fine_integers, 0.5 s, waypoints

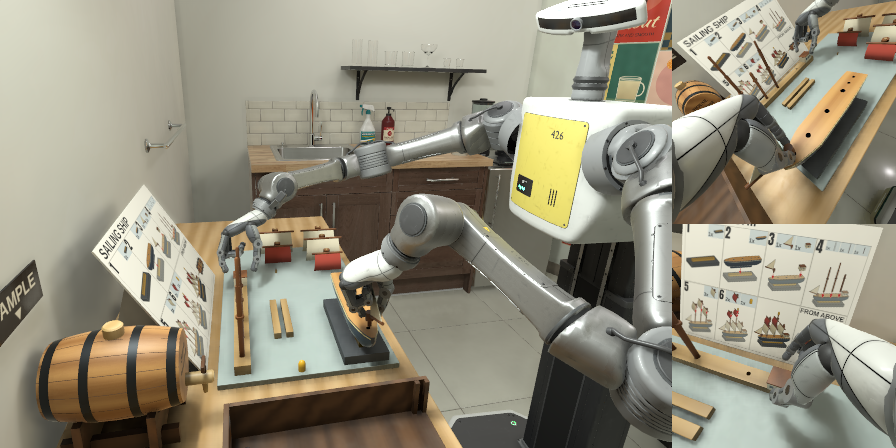R 799 -144 76, -1 46 -89, 100 5 2, 33, tips 13 17 134, 17 85 135, 7 47 80, -11 43 72. L 548 177 124, -15 -15 -98, -91 40 8, 3, tips 16 -36 134, 17 -63 135, 7 -48 68, -11 -46 60. Base. Camera 721 843 536, -15 -93 -34, -99 15 2
79894,-14352,7611,-19041,-20034,-4878,3283,1302,1678,13413,1657,8489,13524,664,4673,8025,-1074,4343,7178,54820,17711,12408,16112,-24433,642,330,1615,-3600,13422,1708,-6251,13533,696,-4849,6769,-1069,-4617,6002,0,0,0

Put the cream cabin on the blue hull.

79907,-14560,7575,-19037,-20032,-4885,3313,1285,1670,13410,1660,8494,13522,663,4672,7967,-1073,4300,7155,54821,17567,12421,16113,-24436,641,27,1714,-5076,12987,1914,-4950,13085,690,-4818,6819,-1067,-4621,5995,8,7,-1
